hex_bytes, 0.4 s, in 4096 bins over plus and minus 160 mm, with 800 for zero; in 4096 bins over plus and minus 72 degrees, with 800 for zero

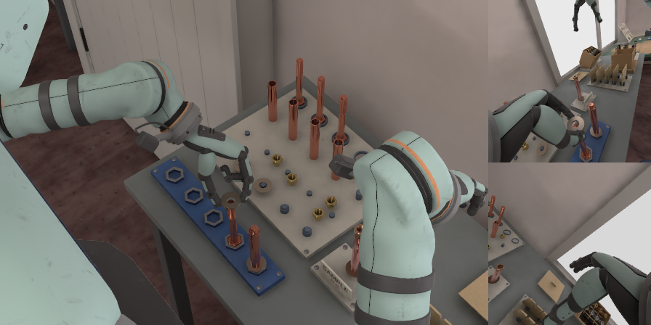R 190 729 488, 0 100 0, 80 0 60, 81, tips 13 -10 103, 18 89 104, 3 90 105. L -56 880 647, 10 87 -49, -99 5 -12, 15, tips 14 -19 105, 13 -56 105, 5 -37 58. Base. Camera 998, -3 78 63, 100 4 0

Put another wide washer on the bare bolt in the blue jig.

80080080080080080000080080080080080080080080080079F8098A0800800800FF7800800800800800800800800800800800800
